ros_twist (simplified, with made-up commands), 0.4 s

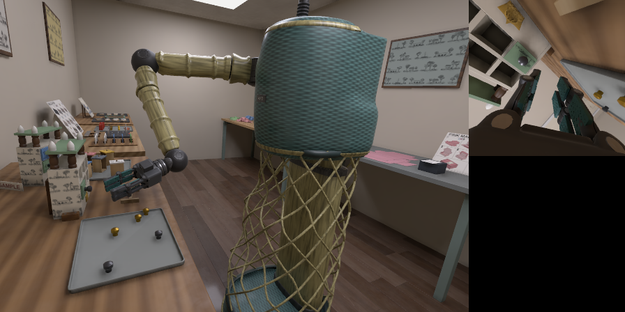R 719 4 85, 92 31 -25, -39 82 -42, 34. Base. Camera 719 800 394, -45 -86 -25, -89 45 6

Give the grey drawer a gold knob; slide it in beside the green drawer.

twist: {linear: {x: -0.029, y: 0.050, z: 0.009}, angular: {x: -0.74, y: 0.12, z: 0.90}}
gripper: {position: 0.034}
cmd_vel: {linear: {x: 0.000, y: 0.000}, angular: {z: 0.000}}
